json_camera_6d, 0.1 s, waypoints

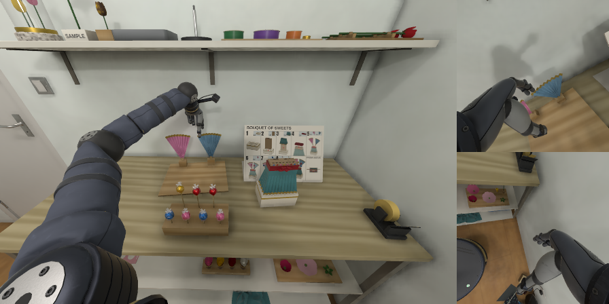R 472 380 150, -32 92 24, 69 5 72, 96, tips 15 -12 123, 21 106 124, 4 106 125, -13 107 122, -28 104 102. L -137 -104 740, 2 85 53, 9 53 -84, 80, tips 15 1 124, 24 -94 125, 6 -94 125, -10 -40 66, -21 -39 60. Base. Head 34 32. Camera 568, 0 -85 -52
{"right": {"position": [0.472, 0.380, 0.150], "rotation": [-0.653, -0.395, 0.647, 0.688, 0.049, 0.724], "gripper": 0.096, "thumb": [0.015, -0.012, 0.123], "index": [0.021, 0.106, 0.124], "middle": [0.004, 0.106, 0.125], "ring": [-0.013, 0.107, 0.122], "little": [-0.028, 0.104, 0.102]}, "left": {"position": [-0.137, -0.104, 0.740], "rotation": [0.996, -0.063, 0.063, 0.087, 0.531, -0.843], "gripper": 0.080, "thumb": [0.015, 0.001, 0.124], "index": [0.024, -0.094, 0.125], "middle": [0.006, -0.094, 0.125], "ring": [-0.010, -0.040, 0.066], "little": [-0.021, -0.039, 0.060]}, "base": [0.000, 0.000, 0.000], "head": [0.596, 0.551]}

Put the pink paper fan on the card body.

{"right": {"position": [0.473, 0.379, 0.150], "rotation": [-0.653, -0.394, 0.647, 0.688, 0.049, 0.724], "gripper": 0.096, "thumb": [0.015, -0.012, 0.123], "index": [0.021, 0.106, 0.124], "middle": [0.004, 0.106, 0.125], "ring": [-0.013, 0.107, 0.122], "little": [-0.028, 0.104, 0.102]}, "left": {"position": [-0.165, -0.110, 0.754], "rotation": [0.997, -0.071, 0.044, 0.074, 0.516, -0.853], "gripper": 0.080, "thumb": [0.015, 0.001, 0.124], "index": [0.024, -0.094, 0.125], "middle": [0.006, -0.095, 0.125], "ring": [-0.010, -0.040, 0.066], "little": [-0.021, -0.039, 0.060]}, "base": [0.000, 0.000, 0.001], "head": [0.594, 0.551]}
